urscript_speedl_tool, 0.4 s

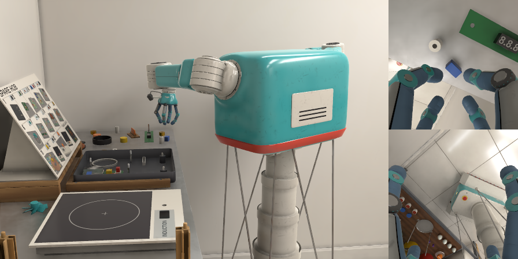R 316 369 1892, 0 100 -1, 24 -1 -97, 126, tips 0 -73 123, 72 0 123, 0 72 123, -72 0 123. L -122 409 1819, -8 99 -6, -97 -7 23, 37, tips 0 25 123, 25 0 123, 0 -25 123, -25 0 123. Base. Camera 1296, 0 24 97, 100 0 0

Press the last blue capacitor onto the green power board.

speedl(in_tool([0.000, 0.000, 0.000, 0.00, 0.00, 0.00]), a=5) # right
rq_move(0) # right
set_thumb([0.000, 0.000, 0.000]) # right
set_index([0.000, 0.000, 0.000]) # right
set_middle([0.000, 0.000, 0.000]) # right
set_ring([0.000, 0.000, 0.000]) # right
speedl(in_tool([-0.011, -0.006, 0.097, 0.00, 0.00, 0.00]), a=5) # left
rq_move(181) # left
set_thumb([0.000, 0.000, 0.000]) # left
set_index([0.000, 0.000, 0.000]) # left
set_middle([0.000, 0.000, 0.000]) # left
set_ring([0.000, 0.000, 0.000]) # left
set_base([0.000, 0.000, 0.000])
